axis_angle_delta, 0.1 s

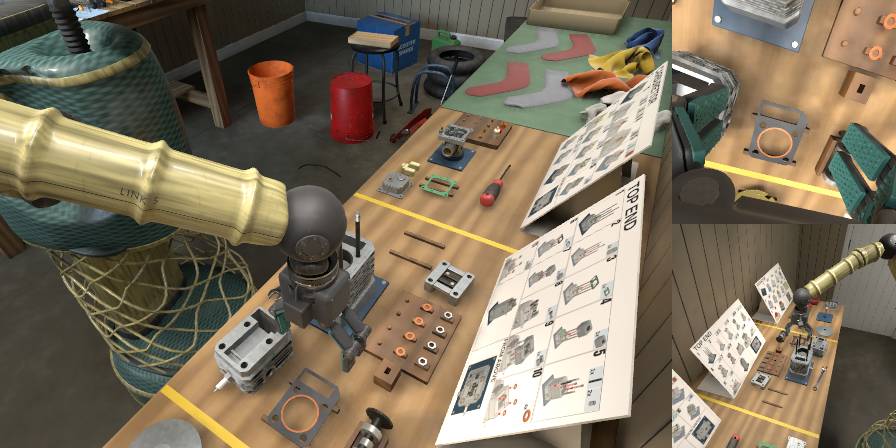R 715 -354 109, -1 0 -100, 97 -24 -1, 104. Base. Camera 877 -678 655, -27 70 -66, 94 33 -4

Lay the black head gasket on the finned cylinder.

position: 0.2 -1.1 -3.4; rotation: -0.31 -0.95 0.05 0.3
base: 0.0 0.0 0.0
